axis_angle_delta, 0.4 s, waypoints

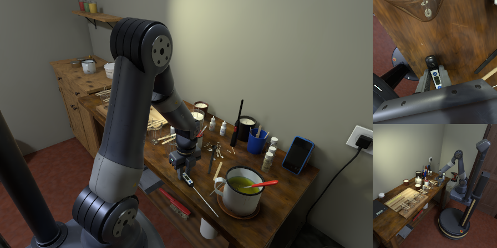R 384 70 14, 0 1 -100, 98 -19 -1, 24. Base. Camera -37 -328 618, 61 58 -54, 71 -71 4

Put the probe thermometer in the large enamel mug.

position: 0.0 0.0 0.0; rotation: 0.46 -0.89 -0.08 0.1; gripper: 1.4
base: 0.0 0.0 0.0
